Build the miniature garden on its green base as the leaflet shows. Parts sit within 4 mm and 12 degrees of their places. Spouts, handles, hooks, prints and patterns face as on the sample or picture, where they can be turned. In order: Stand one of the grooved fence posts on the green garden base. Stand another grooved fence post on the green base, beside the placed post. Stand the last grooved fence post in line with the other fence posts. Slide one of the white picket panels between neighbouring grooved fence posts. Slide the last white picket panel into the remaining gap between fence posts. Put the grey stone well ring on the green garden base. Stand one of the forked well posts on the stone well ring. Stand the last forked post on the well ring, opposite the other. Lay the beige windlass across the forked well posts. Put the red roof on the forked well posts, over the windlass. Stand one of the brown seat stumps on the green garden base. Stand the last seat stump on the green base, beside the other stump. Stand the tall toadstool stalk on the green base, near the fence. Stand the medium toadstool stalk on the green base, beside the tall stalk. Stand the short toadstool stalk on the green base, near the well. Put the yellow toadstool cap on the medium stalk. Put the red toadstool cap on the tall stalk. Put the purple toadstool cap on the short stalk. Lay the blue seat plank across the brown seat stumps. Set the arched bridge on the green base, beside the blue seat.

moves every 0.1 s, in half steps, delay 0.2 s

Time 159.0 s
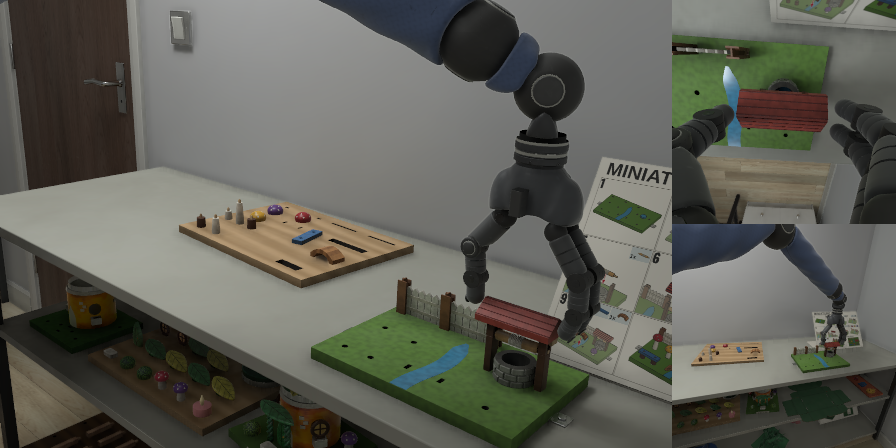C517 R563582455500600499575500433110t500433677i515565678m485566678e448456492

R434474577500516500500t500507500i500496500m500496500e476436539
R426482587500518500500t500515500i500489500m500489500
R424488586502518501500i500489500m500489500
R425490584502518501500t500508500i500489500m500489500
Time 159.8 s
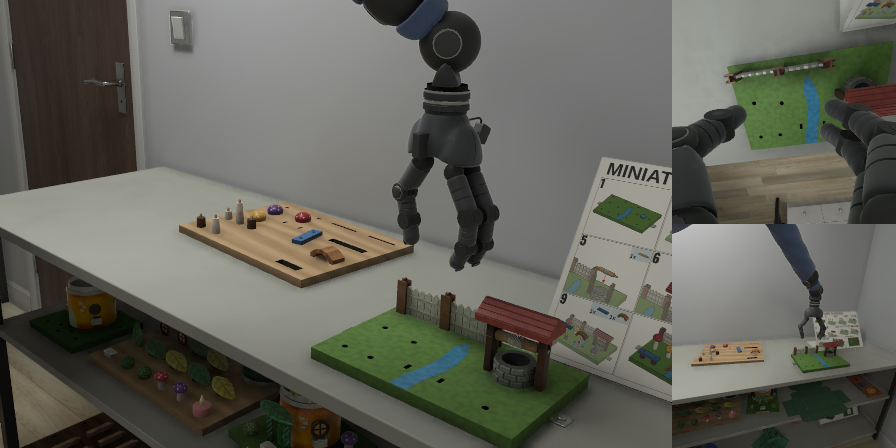C517 R536574487501600499557499418080t500447677i515549678m485549678e432424507

R424494586500518500500t500512489i500489486m500489486
R425494584500518500500t500512486i500490492m500490492
R425494584502520501500t500512487i500497497m500497497e479478500
R426496587502520501500i500495500m500495500e481488464
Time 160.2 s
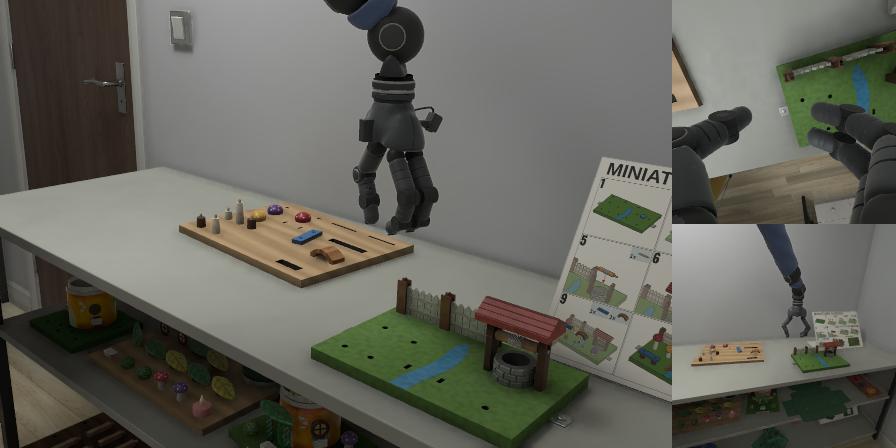C517 R520573506501600499545498411052t500458669i515533661m485533661e424414512

R426496587502518501500t500506496i500496500m500496500e486502430
R425496584501518503500t500504499e493518414
R424498586501518503500t500496503e504532411
R426498587501518503500t500503500e513542420
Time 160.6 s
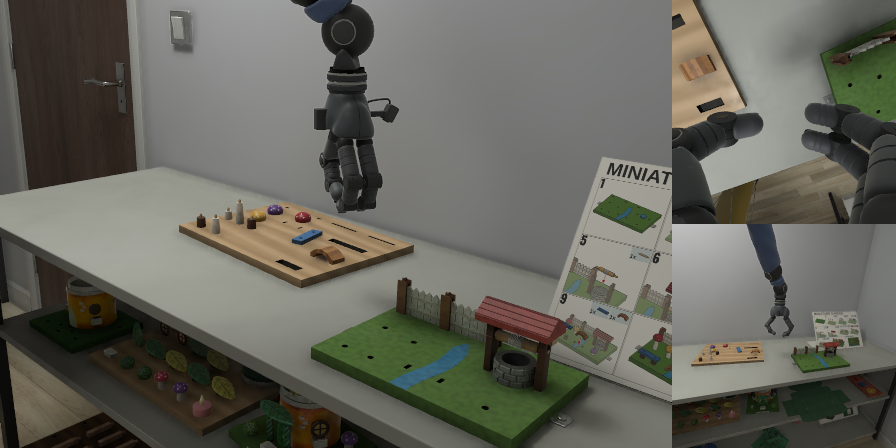C517 R504573524502600499531499405037t500468658i515528660m485528660e418411499

R426496587500518500500e515532453
R423498588500518500500
R422498587499518502500
R423500588501518503500e527534488
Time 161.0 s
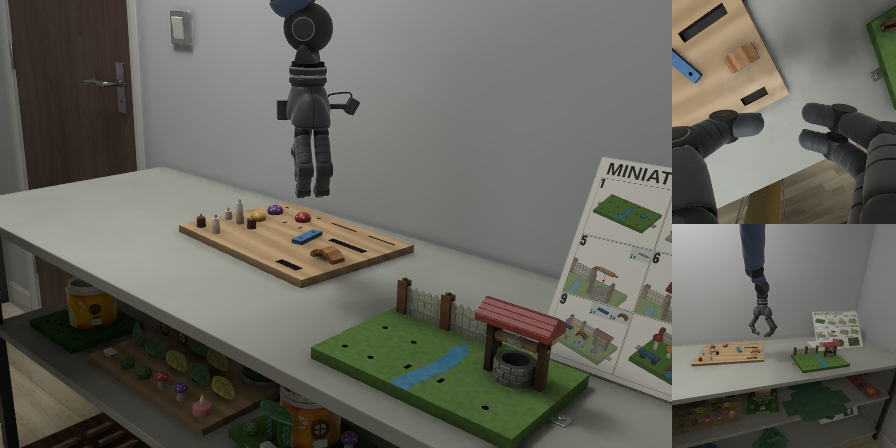C517 R488573543502600499518499402033t500471659i515526660m485527660e418416489

R425500584502518501500e533542482
R426502582502518501500
R425502584502518501500
R422504587501518503500
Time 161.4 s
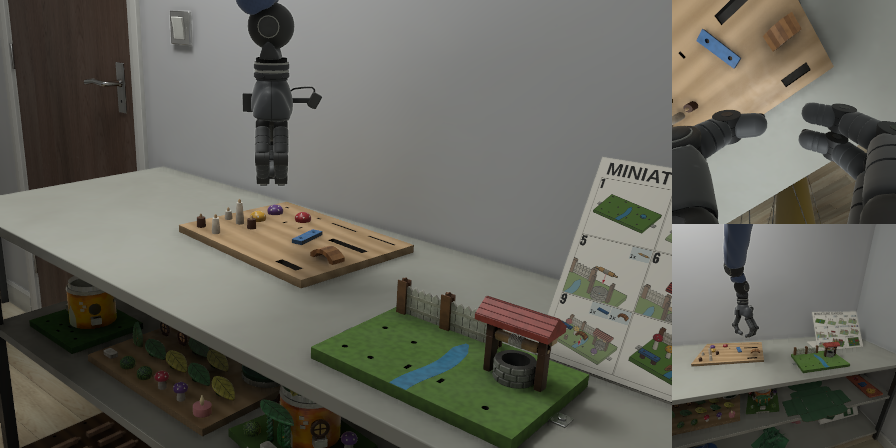C517 R473573562502600499504499400032t500472659i515526660m485527660e423420489

R424504586500518500500
R425508584500518500500e529512555
R425510581502518501500e528512561
R426512582502518501500e527512566
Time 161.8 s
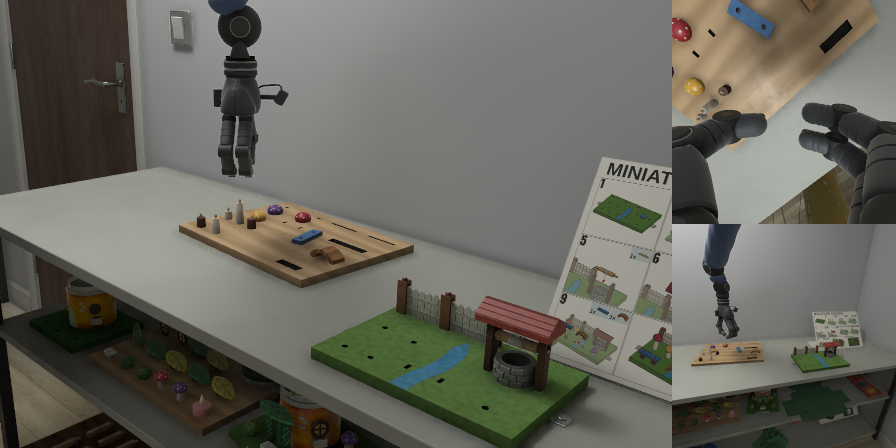C517 R457575581502600498491498400032t500472659i515526660m485527660e428422500

R426518582502518501500e527514575
R430530580502516501500e529518583
R437542572502514501500e530524586
R458558546503510502500e534536562
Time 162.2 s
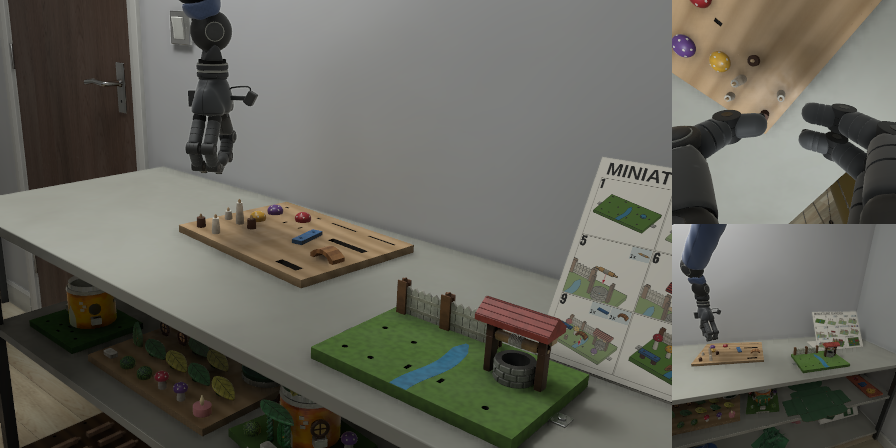C517 R441579599502600498477499403032t500472659i515526660m485527660e433423518

R482568515
R497560501
R499546497
R498530499
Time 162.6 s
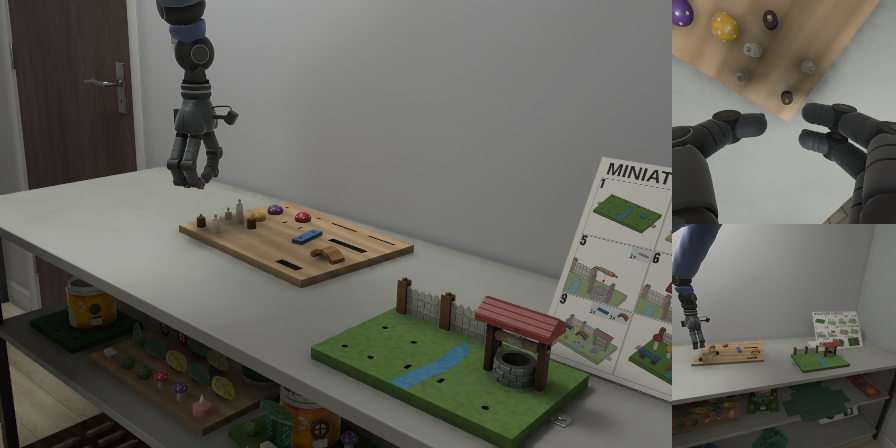C517 R434593607501600499471499404032t500472659i515526660m485527660e439430530

R497518501
hold
hold
hold
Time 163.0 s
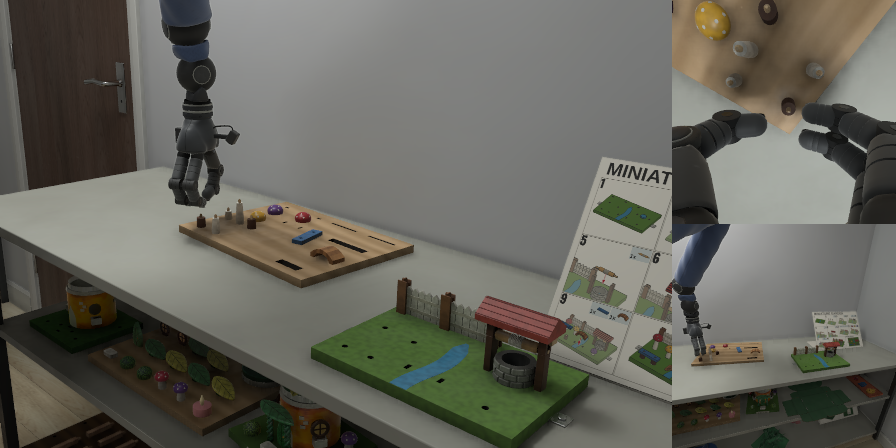C517 R434599607501600499472500404032t500472659i515526660m485527660e442434532

hold
R498498499
hold
R497498496
hold
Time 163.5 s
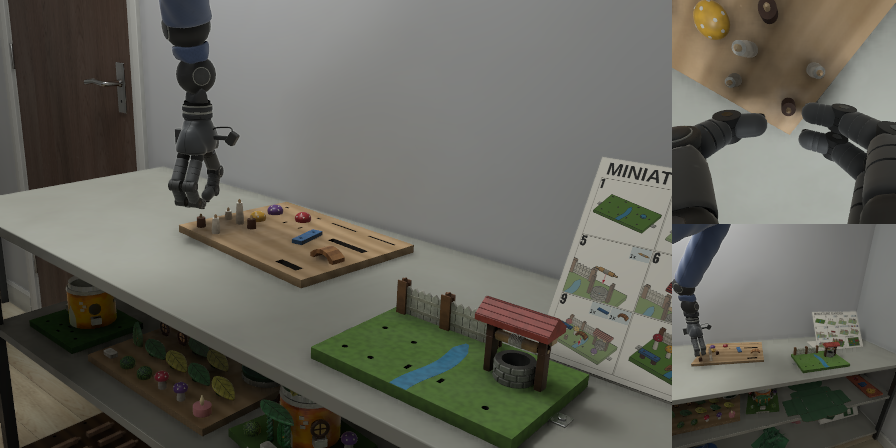C517 R434599607501600499472500404032t500472659i515526660m485527660e442434532

hold
hold
R498506499
R501518498
R501528498
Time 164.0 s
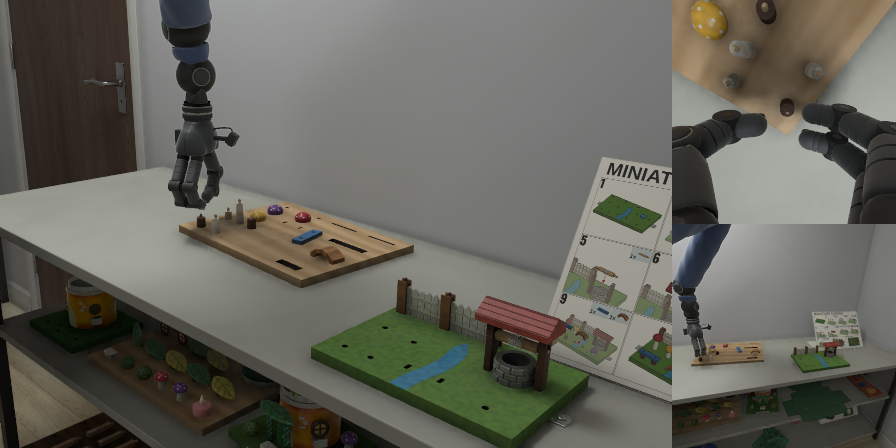C517 R434600607501600500472500404032t500472659i515526660m485527660e442434532

R499534497
R498530499
R497522498
R496512500
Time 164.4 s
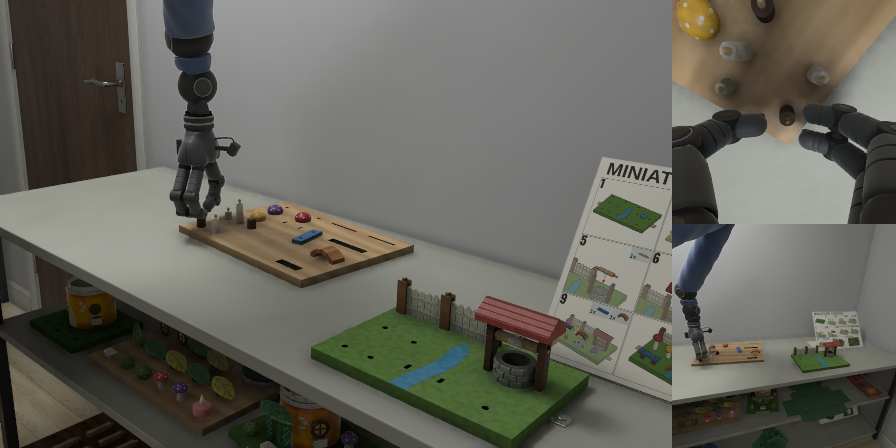C517 R435606606501600499472499404032t500472659i515526660m485527660e445439535

R497506498
hold
R498498499
Rt500503500i500496500m500496500
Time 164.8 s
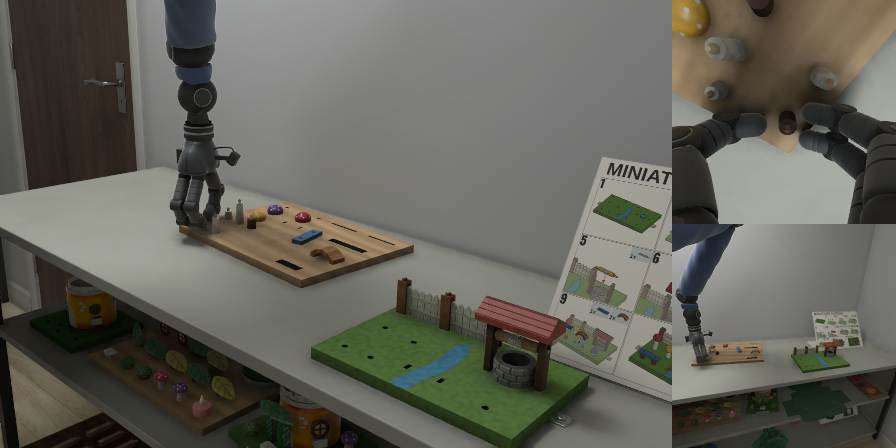C517 R435610606501600499472500404032t500472659i515526660m485527660e446440536

Rt500504500i500495500m500495500
Rt500504500i500495500m500495500
Rt500504500i500495500m500495500
Ri500495500m500495500
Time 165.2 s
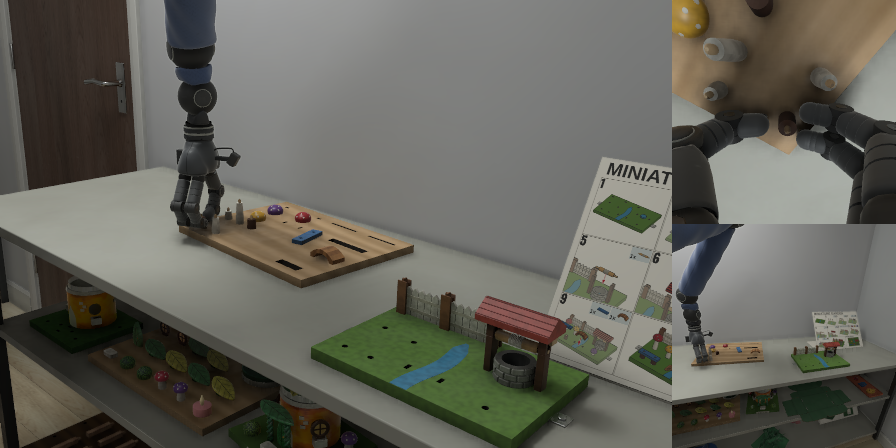C517 R435610606501600499472500404025t500475659i515522660m485522660e446440536

Rt500503500i500495500m500495500
Rt500503500i500495500m500495500
Rt500504500i500495500m500495500
Rt500504500i500495500m500495500
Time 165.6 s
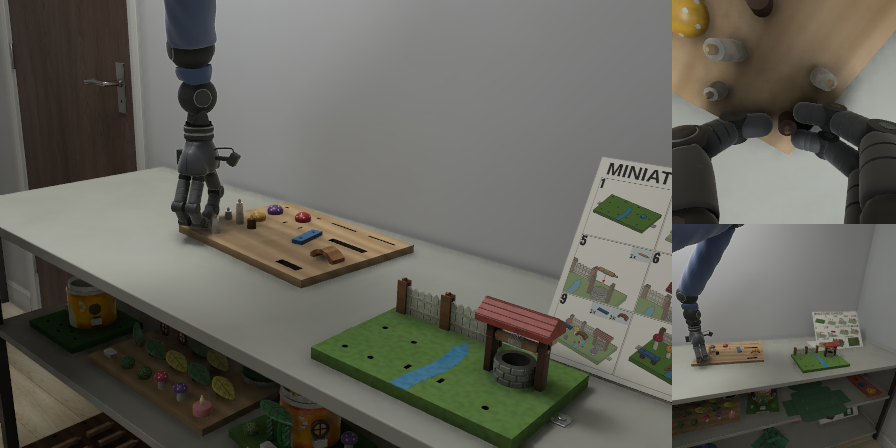C517 R435610606501600499472500404016t500478659i515517660m485517660e446440536

Rt500504500i500495500m500495500
Rt500504500i500495500m500495500
Rt500500499i500498500m500500499
Rt500502498i500498498m500498498
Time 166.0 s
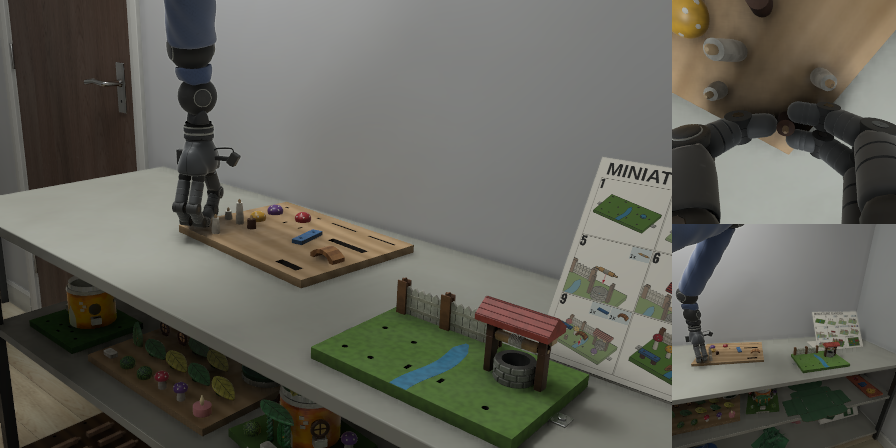C517 R435610606501600499472500404007t500482659i515512661m485513661e446440536

Rt500505497i500497497m500496497
Rt500505497
R498490499t500505498i500496498m500495498
R498482499
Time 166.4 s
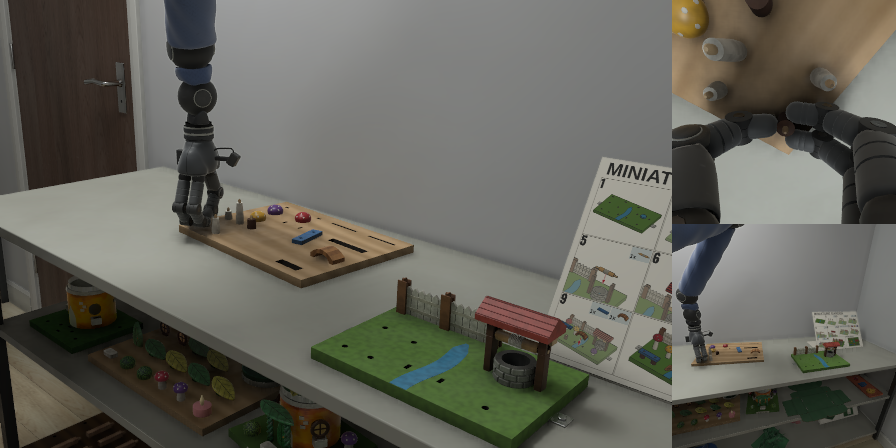C517 R435610606501600499472500404006t500483658i515511660m485512660e446440536

R497476501
R497474501m500495498
R497474501
R497478498
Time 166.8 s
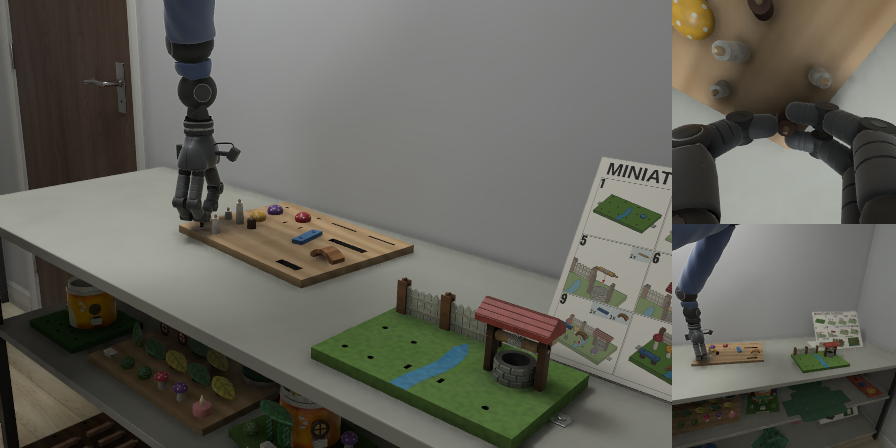C517 R435606606501600500472500404005t500484658i515511660m485512660e444438534

R498486499
hold
hold
hold
